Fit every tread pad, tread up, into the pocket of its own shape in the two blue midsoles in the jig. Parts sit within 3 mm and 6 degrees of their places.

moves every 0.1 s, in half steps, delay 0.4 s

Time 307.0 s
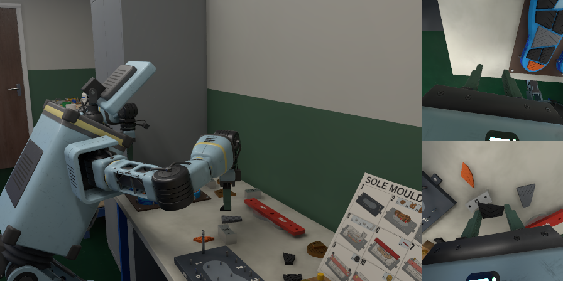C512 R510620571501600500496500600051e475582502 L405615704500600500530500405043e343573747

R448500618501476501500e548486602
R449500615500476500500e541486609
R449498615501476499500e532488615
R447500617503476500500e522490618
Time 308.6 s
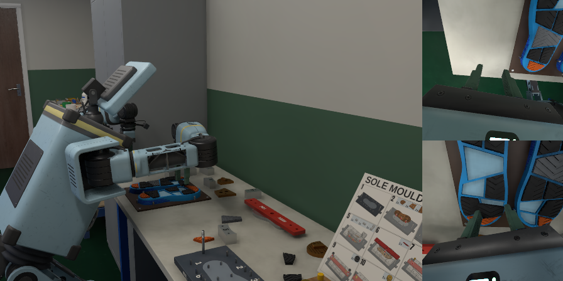C512 R469629660500600500436500577051e493579587 L405615704500600500530500404043e343573747

R501504499
R500508497
R499508499
R500506500
R500506500
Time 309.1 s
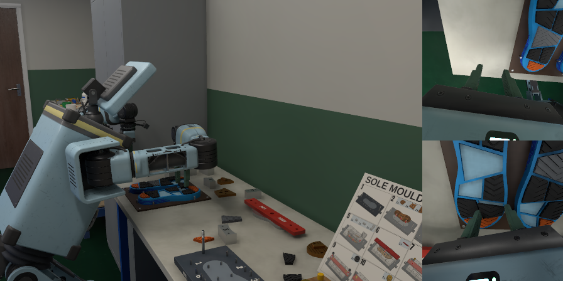C512 R469631660500600500436500577051e493580587 L405615704500600500530500405043e343573747

R500506500
R500504500
R500504500500500500510
R500502500500500500507
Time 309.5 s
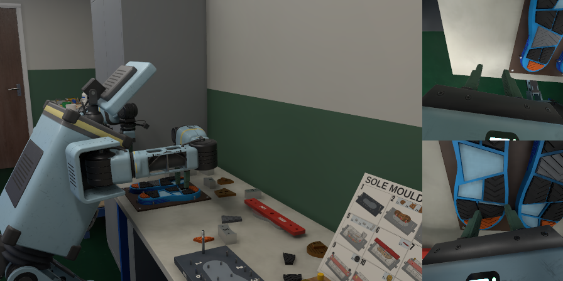C512 R469633660500600500436500577051e493581587 L405615704500600500530500405043e343573747

hold
hold
hold
hold
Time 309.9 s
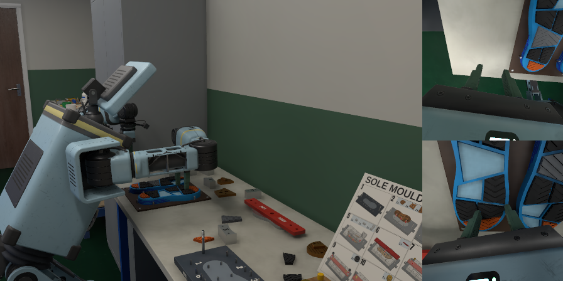C512 R469634660500600500436500577058e493582587 L405615704500600500530500405043e343573747

R500482500e499482501
R504464496500498500540
R515454481500492500540
R529458460500484500536
R545474437500474500500
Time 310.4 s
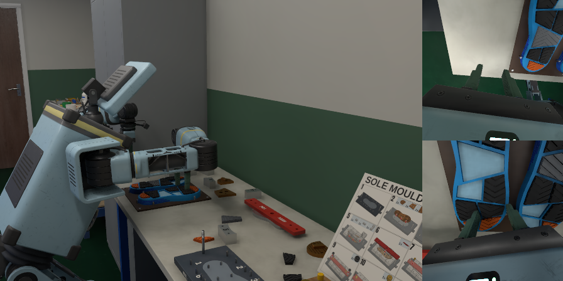C512 R469634660500600500436500577058e493580587 L405615704500600500530500405043e343573747

R561492419499466499500
R569500407499462499500e516506396
R572500401500460500500e509506391
R574500400500460500500e500504391
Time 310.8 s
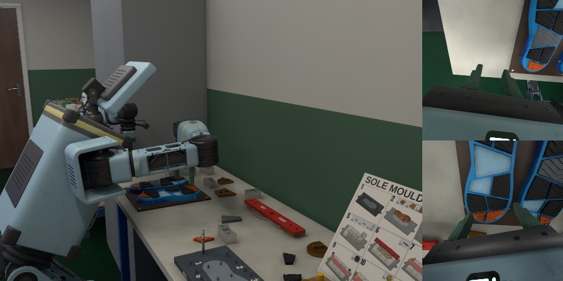C512 R472625656500600500431500573095e494577582 L405615704500600500530500405043e343573747

R574500400499460499500
R574500400499458499500
R574502400499458501500
R573500403500460500500
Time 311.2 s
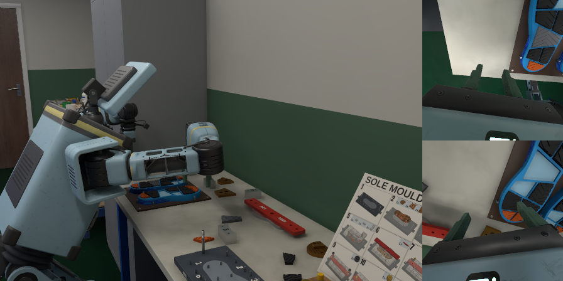C512 R486624637500600500414500551102e497578560 L405615704500600500530500404043e343573747

R570504405499462499500
R559520419499466499500
R545538437499474499500
R527542461499484499500
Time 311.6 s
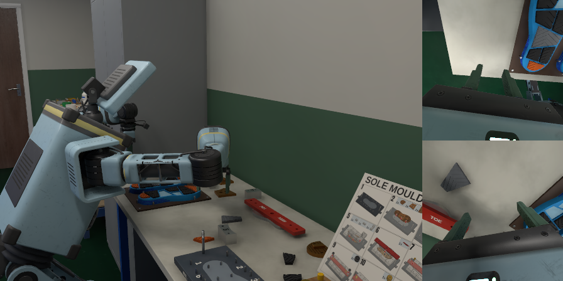C512 R505624612500600500402499519102e494581534 L405615704500600500530500405043e343573747

R512534484500492500500e495504488
R504520496
hold
hold
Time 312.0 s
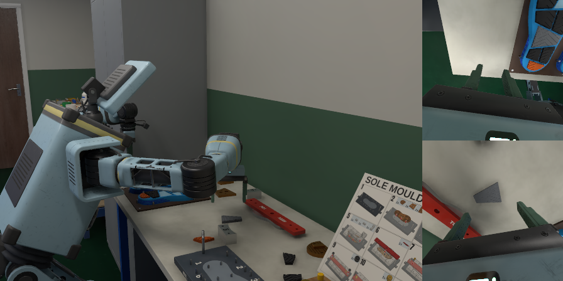C512 R516629597500600500400500498102e490583525 L405615704500600500530500405043e343573747

hold
R499506501499500499482
R499514501
R499522501
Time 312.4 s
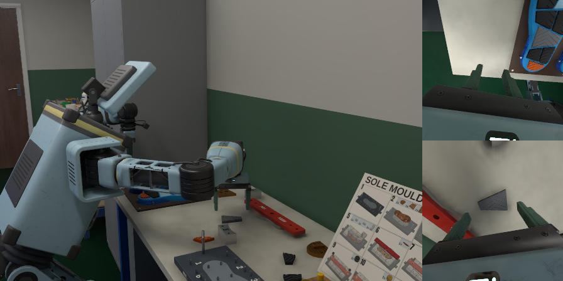C512 R517633595500600500400500494102e490584523 L405615704500600500530500405043e343573747

R499528501
R500528500
R500524500
R500516500500502500500
R500510500
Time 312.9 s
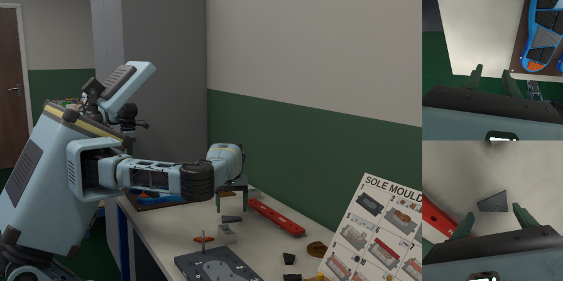C512 R517637595501600500400501494084e490586523 L405615704500600500530500405043e343573747

R500506500
hold
hold
R500500500500500500483
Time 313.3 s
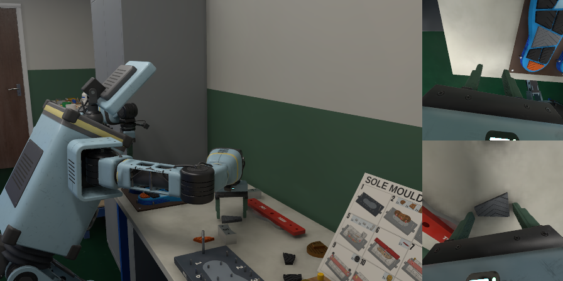C512 R517641595501600500400501495084e490587523 L405615704500600500530500405043e343573747

hold
hold
hold
hold
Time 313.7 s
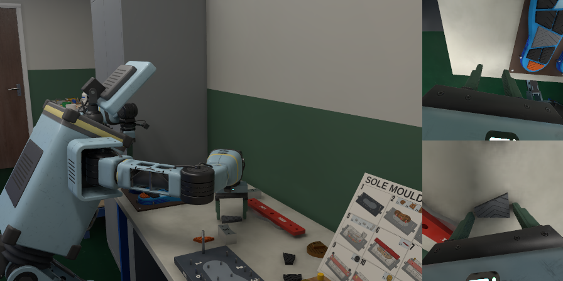C512 R517642595501600500400501495084e490587523 L405615704500600500530500405043e343573747

R500500500500500500495
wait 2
R500478500
R499454501500498500500
R490432509501490501500
R475422520500478500500
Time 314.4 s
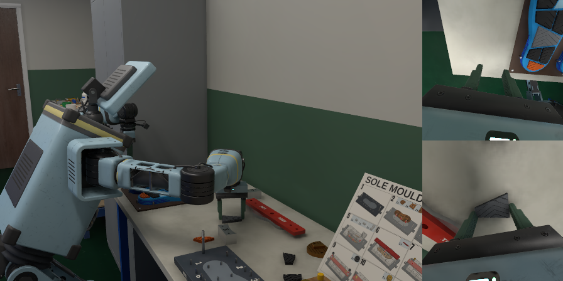C512 R517642595501600500400501495070e490587523 L405615704500600500530500405043e343573747

R449438542500456500500e512472527
R425466561499436501500
R408488571499422501500
R399498579501412501500
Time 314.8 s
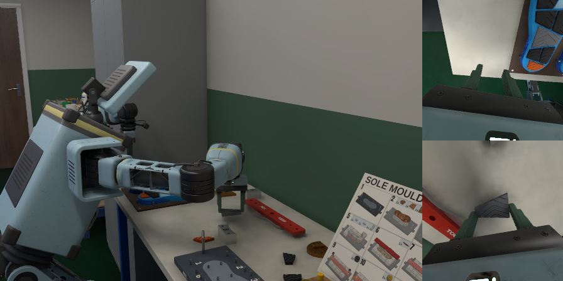C512 R515631597500600500401500490070e490583524 L405615704500600500530500405043e343573747

R393500582501410501500e522496577
R393498582501410501500e519488589
R393498582501410501500
R396500582501410501500
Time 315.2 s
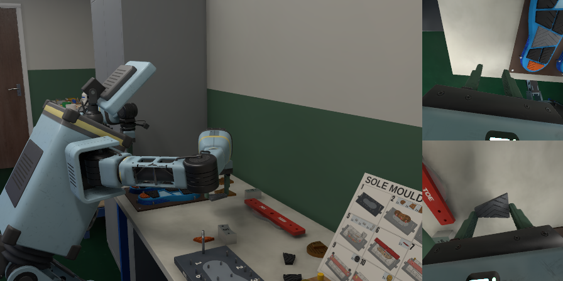C512 R501624608501600499414500450070e493581532 L405615704500600500530500405043e343573747

R396502579501410501500
R398502578501414501500e494498614
R411510568501426501500e486498606
R430522554501440501500
